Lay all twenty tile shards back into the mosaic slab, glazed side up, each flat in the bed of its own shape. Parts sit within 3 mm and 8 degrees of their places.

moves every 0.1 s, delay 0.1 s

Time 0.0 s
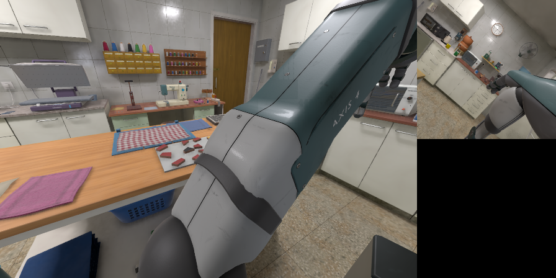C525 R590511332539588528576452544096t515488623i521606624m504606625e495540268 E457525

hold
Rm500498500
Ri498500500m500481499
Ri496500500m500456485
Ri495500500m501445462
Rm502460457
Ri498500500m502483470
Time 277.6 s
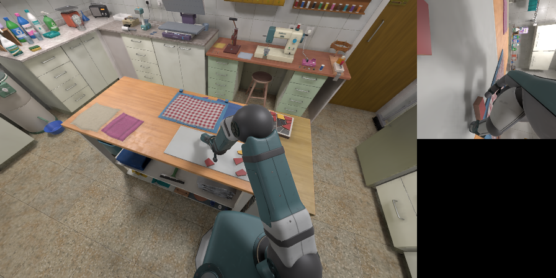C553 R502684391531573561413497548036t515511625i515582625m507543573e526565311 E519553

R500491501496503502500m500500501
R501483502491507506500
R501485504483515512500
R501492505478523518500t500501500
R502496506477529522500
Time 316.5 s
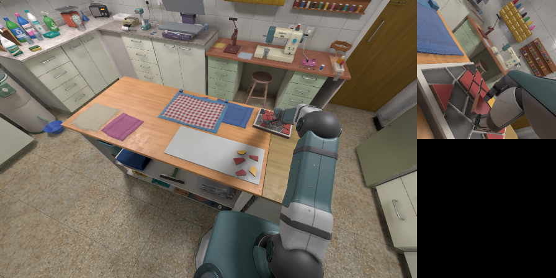C553 R609675420522596517513480597018t516523625i515569626m507544568e575575317 E519553

hold
hold
R500506500t500504499i500496499
R500511501t500503499m500500501
R500508501i500497499
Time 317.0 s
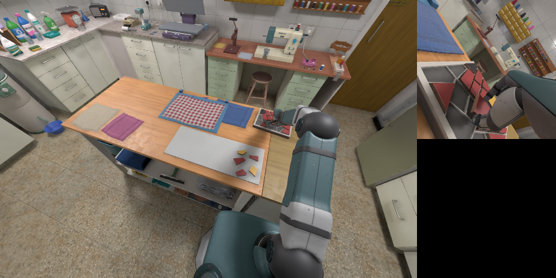C553 R610678421522596518513479597018t515523625i515569626m507544568e575577318 E519553

Rm500500502
Rt500503500
hold
R500501500t500502500i500498500
Rt500501500i500499500
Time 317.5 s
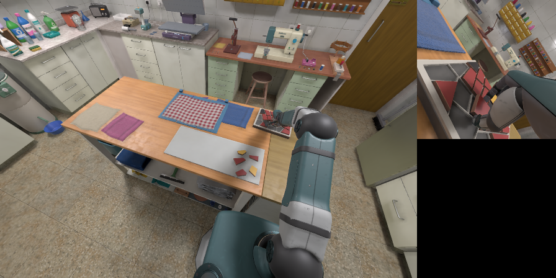C553 R610679421522596518513479597019t515523625i515569625m507543570e575578319 E519553

Rt500499500i500501500
Rt500497500i500503500
Rt500496500i500504500
Rt500498500i500504500
Ri500502500m500500502
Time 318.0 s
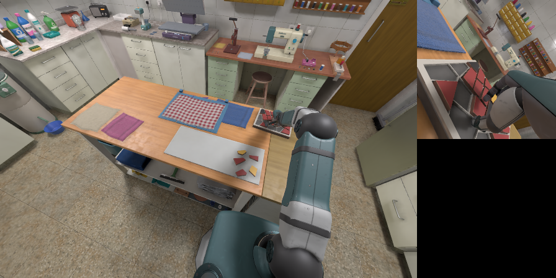C553 R610679421522596518513479597024t515519625i515573626m507543570e575579319 E519553

Rm500500503
R500499500
R500494500m499500502
R500488500
R500485500
R500485500
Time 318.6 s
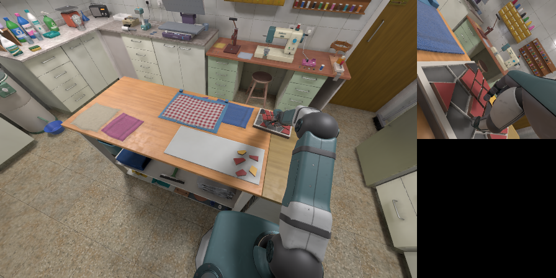C553 R610677421522596518513479597024t515519625i515574626m506543574e575577318 E519553

R500491499
hold
R500500500
hold
hold
Rt500494500i500509499m500501505
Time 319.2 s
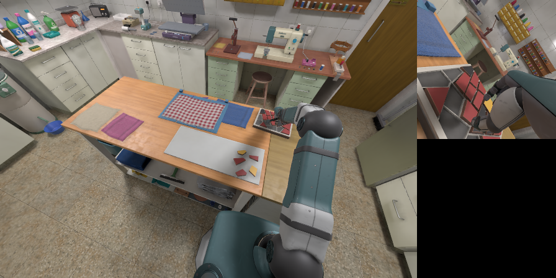C553 R610673421522596518513479597024t515519625i515574626m506543574e575574317 E519553

Rt498476500i501525497m499512525
Rt499459493i503541490m498546540
Rt500458486i503543484m498577529
Rt499469484i503527487m499573507
Rt500483487i504515490
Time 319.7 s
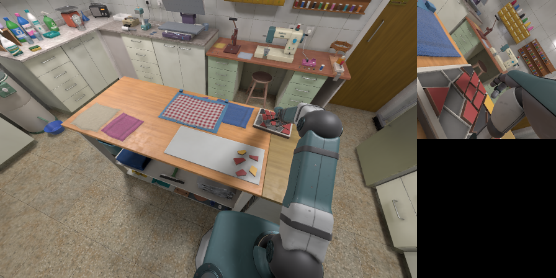C553 R610673421522596518513479597096t514481620i517615617m504586616e575574317 E519553

Rt501493492
Rt501497496
R502500500
R510501501500502501500
R520502502500505502500
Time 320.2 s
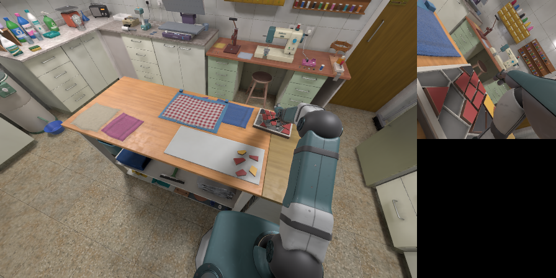C553 R611673421522596518513479597096t515464606i521630607m504630609e575574317 E519553

R531503503500507503500
R539505503501509504500
R539504503502509504500
R534504503501508504500
R522507502501505502500
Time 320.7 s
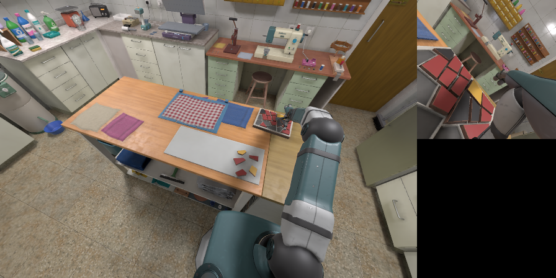C553 R628675423518597516529479594096t515464606i521630607m504630609e582582318 E519553

R512510500
R505509500500501500500
R502506500
R500504500
R500503500
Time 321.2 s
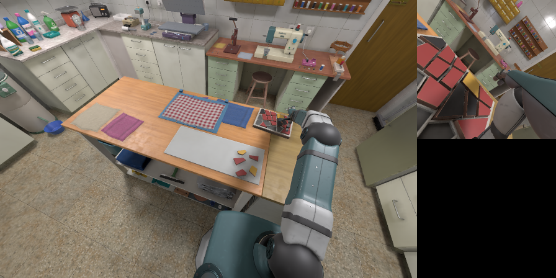C553 R633679423517597515532480592096t515464606i521630607m504630609e585588319 E519553

hold
Rt501500500
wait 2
R499500500
R498500501
hold
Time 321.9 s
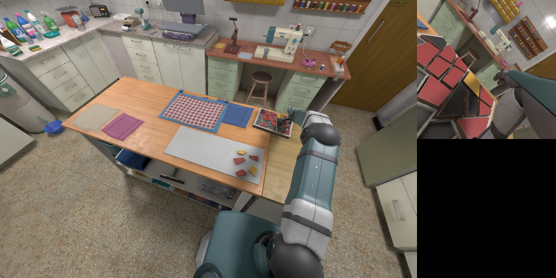C553 R632679423517597515532480593096t515463606i521630607m504630609e585589319 E519553

R499501502
R499501501t500501501
R499500500
R500498500
R500497500
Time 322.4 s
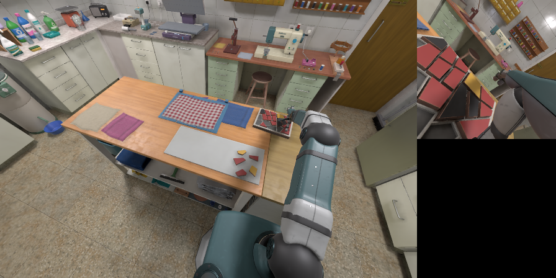C553 R632679424517597515532480593096t515464606i521630607m504630609e585589319 E519553

R500495500
R500492499
R497486494
R495480489
R494479487t500499499
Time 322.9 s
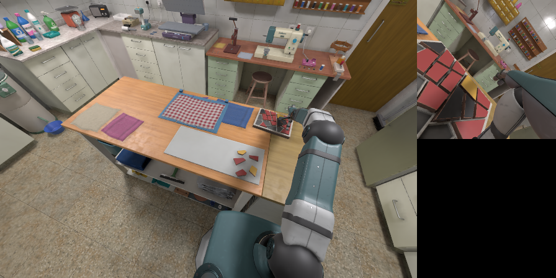C553 R631674422517597516532479592096t515464607i521630607m504630609e584585318 E519553

R494483487500500500500
R496491492
R499497497
hold
hold
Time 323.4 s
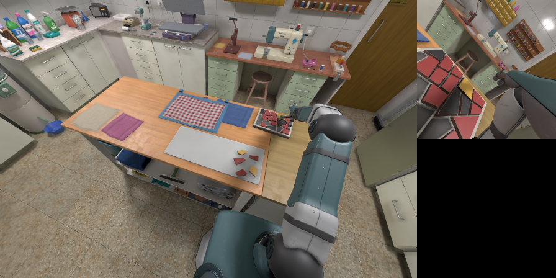C553 R629668418517597516532479592096t515463606i521630607m504630609e582575314 E519553

hold
Rt500502503i499497504m500493503
Rt501509509i497490510m500462507
Rt501516513i495485512m501429490
Rt499519512i496479512m502428466
Rt501516509i497484508m502456460
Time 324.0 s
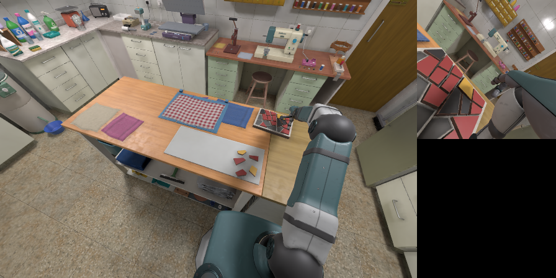C553 R629668418517597516532479592096t516475616i517618618m504572608e583575314 E519553

hold
Rt501504502m501496491
Rt499502501
Rt499501500
hold
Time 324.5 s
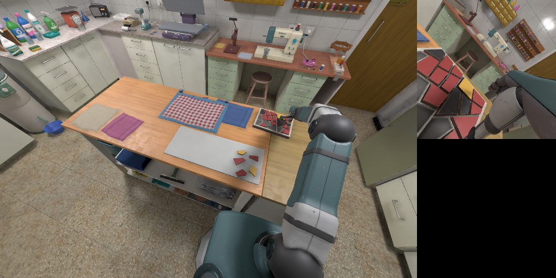C553 R629668418517597516532479592072t516488623i515605624m506543575e583575314 E519553

hold
hold
R499500499t500517502i500483502
R497501497500499499500
R494501495499498499500t500515501i500486501
R492501492499498499500t500510500i500490500
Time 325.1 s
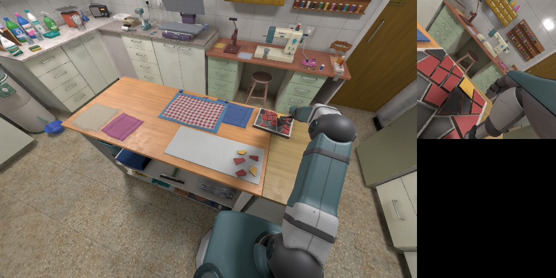C553 R629669417517597516531479593052t515500625i515592626m506543575e582575314 E519553

R490502489499498499500t500511500i500490500
R487503486498497498500t500512500i500490500
R484503484498496498500t500510500i500489500
R482503482497496498500t500509500i500488500
R480503480497495498500t500509500i500487500
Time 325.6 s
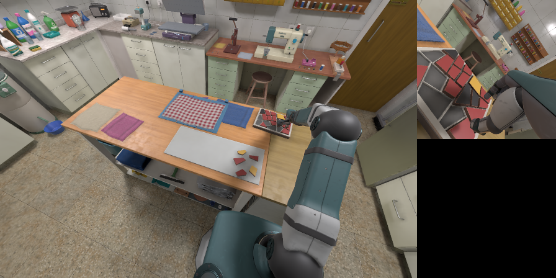C553 R623670412519597515527481594030t515516625i515578626m506543575e580569312 E519553

R478505477497494497500t500510499i500493499
R476505475497494497500t500502499i500496499
R475505475497494497500t500503499i501494499m500500498
R474505474497493497500t500499500i500499500m499500500
R473506473497493496500t500503500i500498500m500500498
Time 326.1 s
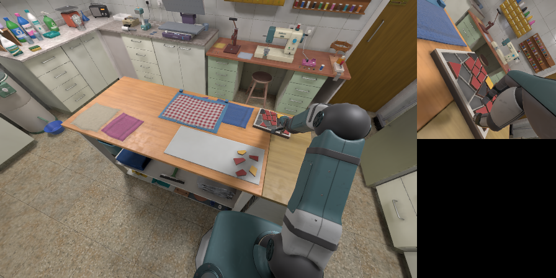C553 R612672400523597512516484597012t515526624i515564625m506543574e575560308 E519553

R472506472497492496500t500504500i500499500m500500497
R472506471497492496500t500501500i500499500m500500501
R472506472497492497500t500503499i500498499m500501500
R472506473497492497500t499501500i499502500m500500502
R473506473497492496500
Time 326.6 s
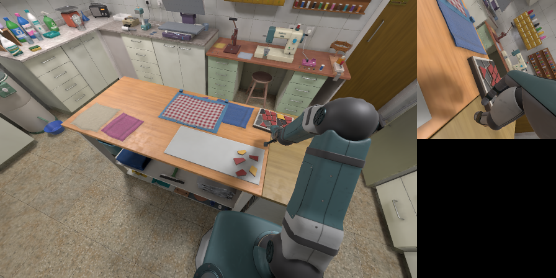C553 R596675383529595511499489599007t516530624i516561625m506543573e569553303 E519553

R474505474498492496500t500500501
R476505475498493497500m500500501
R477505476498493497500
R479505479498493497500
R480504481499493497500
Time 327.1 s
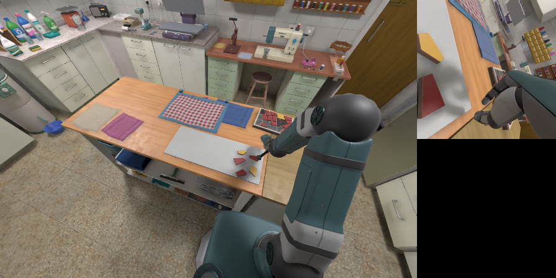C553 R582678369534593512484493599008t515530625i515563625m506543574e564549300 E519553

R482504483499494498500
R485503485499495498500
R488502488499496498500
R491502490499497499500
R494502493499498499500
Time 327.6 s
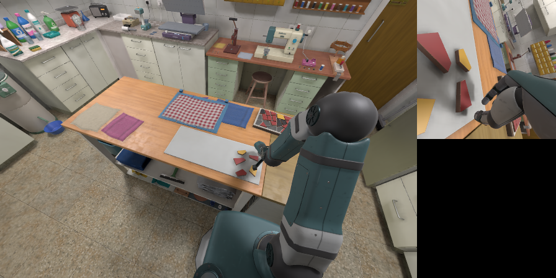C553 R574680360537592515474495596008t515530625i515563625m506543574e560547299 E519553

R496501497
R497500499500499500500
hold
hold
hold
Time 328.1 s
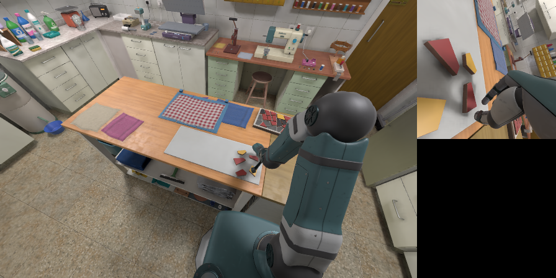C553 R572680358538591515471496596008t515530625i515563625m506543574e559547299 E519553

R501508500
R500514499500501501500
R499511498499505505500
R497503497498510510500
R497499495497516515500
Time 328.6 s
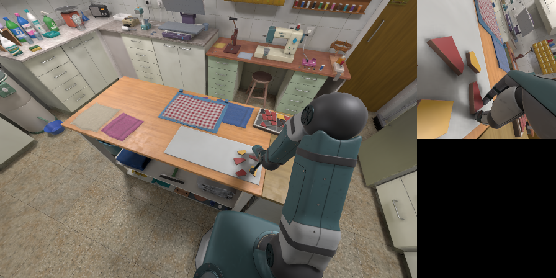C553 R571684357534593512476496597007t514531624i515563625m506543574e560550302 E519553

R498499495498522519500
R498499495500526521500
R497500494501527522500t501499500
R497500494504527521500
R497500494506527521500
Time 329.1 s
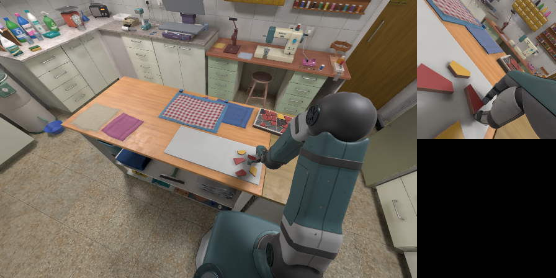C553 R568684354500600504522496598008t515530625i515563625m506543574e561548300 E519553

R496501494508527521500
R495501494511526521500
R495502494514524520500
R495502495516522520500
R495503495517519518500
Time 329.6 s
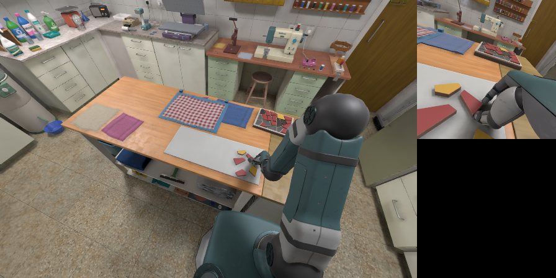C553 R565684352470590531566496575008t516530624i515563625m506543574e562551303 E519553

R496503496518515516500
R497503497515511512500
R498502498510507508500t499500500
R500500500502501501500
R501497501495496495500
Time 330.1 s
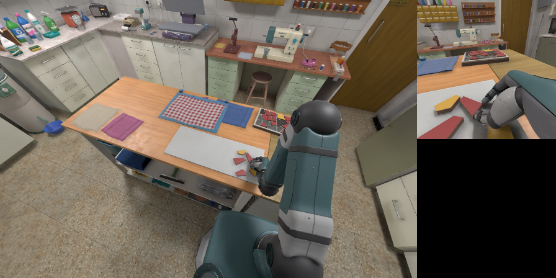C553 R563684351461571559581497558008t516530624i515563625m506543574e564563313 E519553

R502490501493496495500
R501484500495497497500
R500488500
R500495500
hold
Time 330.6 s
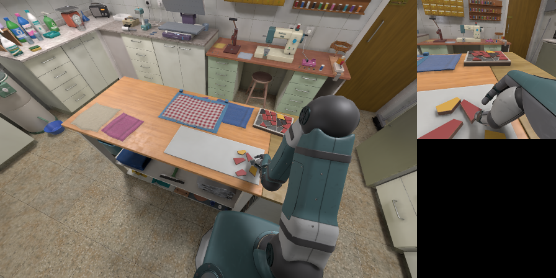C553 R563680352463577551578496563008t515530624i515563625m506543574e563554306 E519553

hold
R499500502496497497500t500494500i500507500
R499500504492492493500t500482500i500519500
R498498507487486487500t500482500
R496498509484479482500
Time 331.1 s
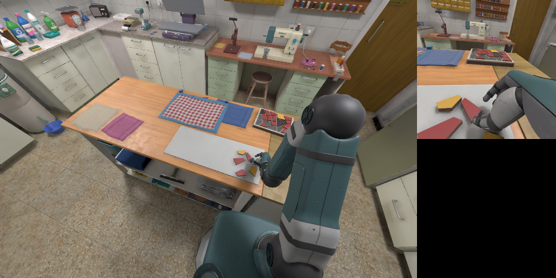C553 R563680352465584541572496569025t515520625i515575625m506543575e562552303 E519553

R494498510483472478500i500504500
R493499510485467475500
R493499510488464474500
R492499509492464475500
R492500507496467477500
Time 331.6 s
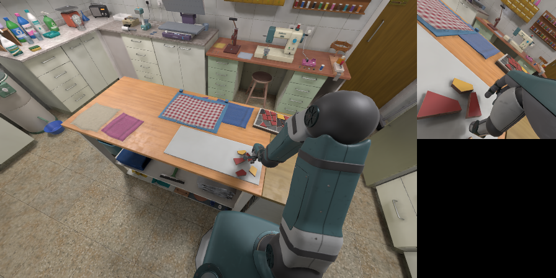C553 R561680356495600504521497598037t515511624i515582625m506543575e557545297 E519553

R493501505499472480500
R495501503501479485500
R497501501501487491500
R498500500500494496500
hold
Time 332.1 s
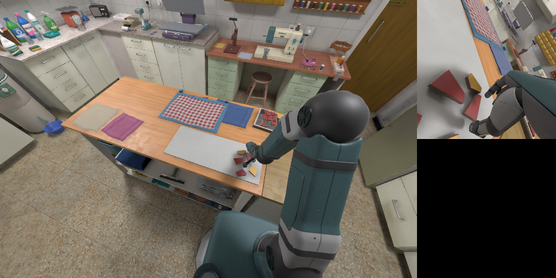C553 R559680358522597506480498598037t515511624i515582625m506543575e554546298 E519553

hold
hold
R498500499501497498500t500512500i500489500
R497501498502494496500t500505500i500496500m500500499
R495501496502490493500t500504500i500497500m500500499
R493501494503487491500t500504500i500495500m499500500
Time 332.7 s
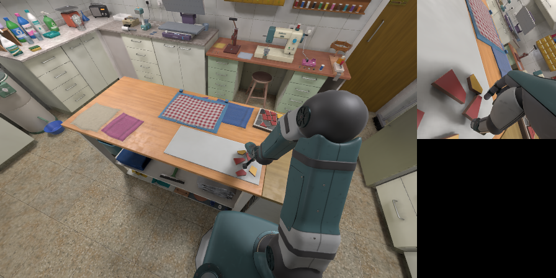C553 R559680358525596509476498597027t515518625i515576625m506543574e554546298 E519553

R492500492505486489500t500504500i500495500m500500501
R492500492505486489500t500504500i500495500
R494501494504490492500m501500500
R496501496503493495500t500504499i500496499m500500497
Rt500502500i500498500m500500499
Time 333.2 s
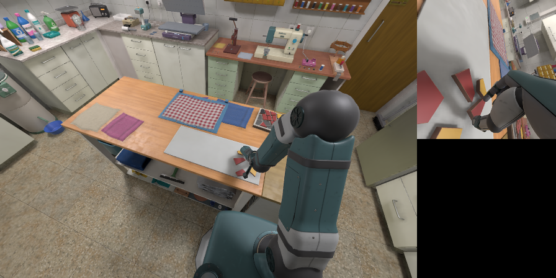C553 R556680355538590522454498589021t515521625i515571625m506543574e551546299 E519553

R499500500500499499500i500501500m500500501
Rt500499500
R500500500500500500500i500501500
R500502500
R500508500
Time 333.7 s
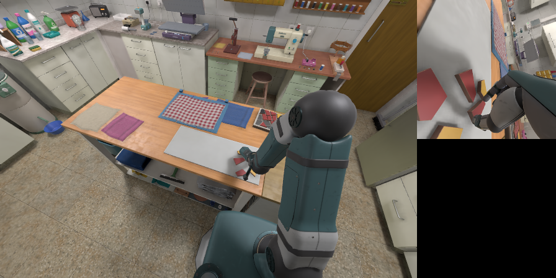C553 R555680355540588526450498587019t515523624i515571625m507543574e551547299 E519553

R500513500
R502510504498505504500
R503503507496510509500
R503499507494516514500
R504499508494521518500t501501500
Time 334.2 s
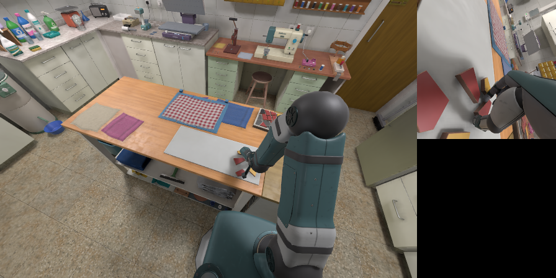C553 R556684356534592518460497591020t514522624i515571625m507543574e552549302 E519553

R504499508495523518500t501504500i500497500m500500498
R504499506496521516500m500500497
R504499504498517512500i500497500m500500497
R503500502500511508500m500500497
R501498501500503502500
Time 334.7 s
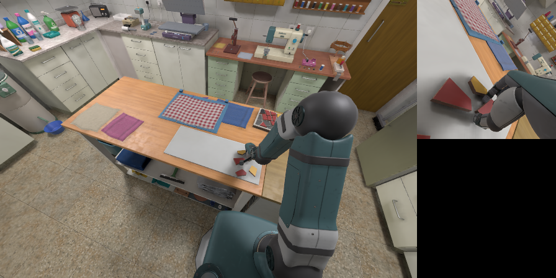C553 R556684359511599503494498600015t515526624i515568625m507543572e554548301 E519553

R499496499500496497500t500499500i500501500m500500499
R499490499m500500501
R500486499t500497500i499503500m499500505
R500490500500499499500m500499503
R500496500m500500502
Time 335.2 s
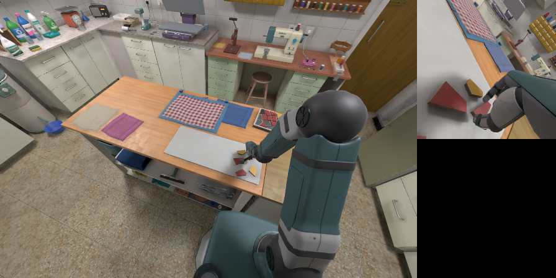C553 R557680359511599503494498600016t515525624i515569625m506543572e554546298 E519553

Rm500501501
hold
Rt500494500i500506500
R501501500t500484500i500515500
R502501501500501500500
R503500502
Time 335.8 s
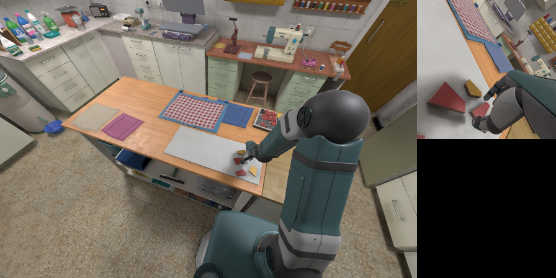C553 R557679359512599503493498600024t515520624i515574625m506544574e554545297 E519553

R504500502500502501500
R505501503500502501500
R506501504500502501500
R505501504
R505501502500502500500
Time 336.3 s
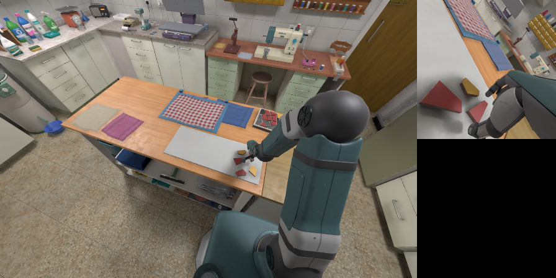C553 R559680360511599503496498600042t515507624i515586625m506544574e555546298 E519553

R504500501
R503500501
hold
hold
hold
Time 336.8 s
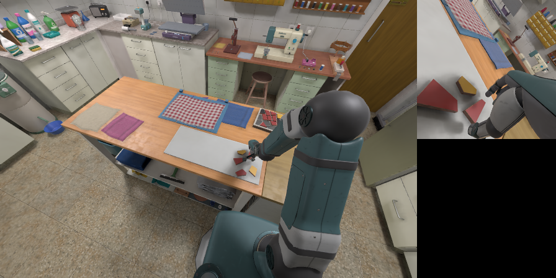C553 R560680361511599503498498600043t515507624i515586625m506544574e556546298 E519553

R501501502500505504500t500507500i500495500
R503503503500509507500
R503508503500508506500i500495500
R502512502500505504500t500504500i500495500
R501509501500503502500i500495500
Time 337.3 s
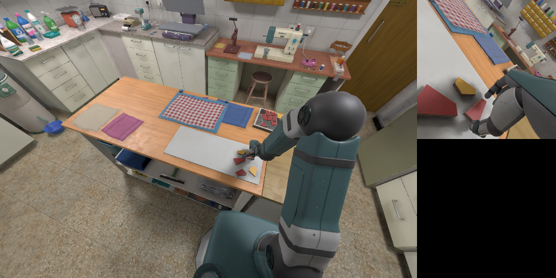C553 R561683362503600502509498600033t515514624i515580625m506544574e556548300 E519553

Rt500503500i500495500
Rt501502500i501497500m500500499
R500498499t501503500m500500497
R500491500t501505500i501496500
R500485500m500500497
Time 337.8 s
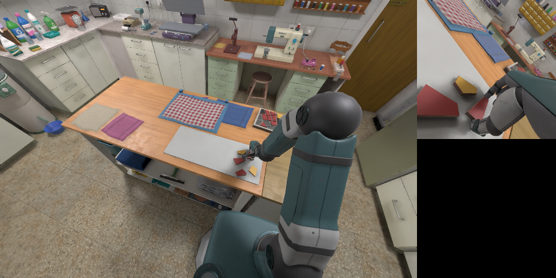C553 R561683362502600502510498599032t515514624i515578626m506544572e557549301 E519553

R500488499t500504500m500500497
hold
hold
hold
R503491506
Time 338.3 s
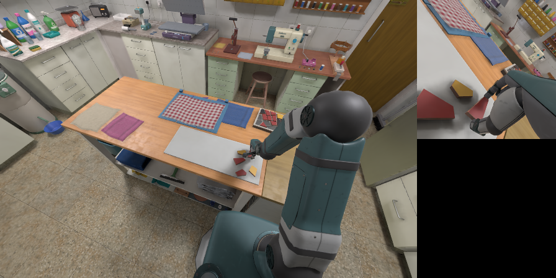C553 R561680362502600502510498599031t515515624i515578626m506544569e556546298 E519553

R506481514501500500500
R511477528502501499500
R516477541502501499500
R520483551503502499500
R522490556504502499500
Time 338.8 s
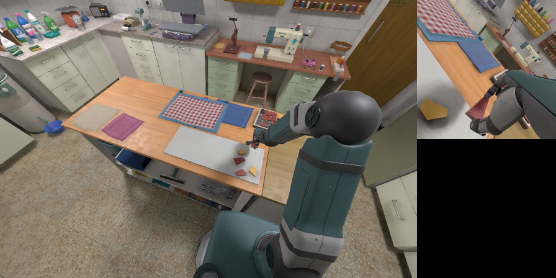C553 R567670376504600504512496599031t515515625i515578626m506544569e557545296 E519553

R523496557504501498500
R523498558504501498500
R523500558504501498500
R523501558504501498500
R523504558504501498500
